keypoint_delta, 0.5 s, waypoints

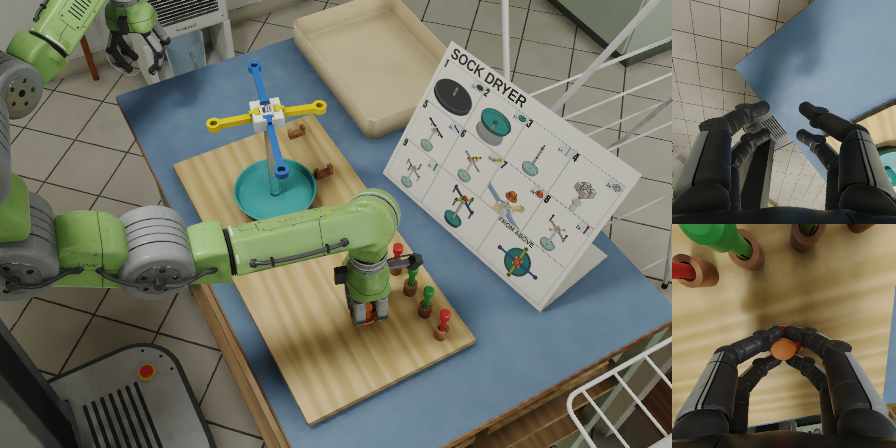R 51 1069 626, 0 100 0, 22 0 -98, 0, tips 19 -8 145, 18 7 145, -18 9 145, -18 -11 146. L -389 956 1134, 0 100 0, 99 0 -12, 31, tips 19 24 147, 18 -24 147, -18 -24 147, -18 24 147. Base. Camera 1108, 0 80 60, 100 0 0

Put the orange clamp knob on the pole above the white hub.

R485403541499499499503499501t499506497i500489495m500490495r500511494 L500500501495501500504501500t500499500i500500500m500500501r500500501 B500500500
